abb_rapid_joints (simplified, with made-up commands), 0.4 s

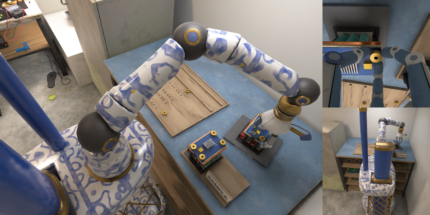R joints -5 58 -61 81 52 72 140, 535 -261 958, 0 1 -100, -94 35 1, 22, tips 0 -21 146, 16 9 146, -12 12 146. Torso joints 568. Base. Camera 16 -317 1597, 38 48 -79, 79 -61 2
MoveAbsJ [-5.3,58.3,-61.4,80.6,52.0,72.2,139.7], v10, fine, tool0;
g_MoveTo 22.0;
Set_thumb [0.0,-21.4,145.8];
Set_index [15.9,9.2,145.6];
Set_middle [-12.5,11.9,145.9];
Set_torso [567.9];
Set_base [0.0,0.0,0.0];

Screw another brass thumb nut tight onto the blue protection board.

MoveAbsJ [-3.3,55.9,-56.9,80.3,47.6,70.0,111.6], v50, fine, tool0;
g_MoveTo 23.5;
Set_thumb [0.0,-22.1,146.0];
Set_index [16.1,9.5,145.4];
Set_middle [-13.6,12.1,146.0];
Set_torso [566.9];
Set_base [-0.1,0.0,0.0];
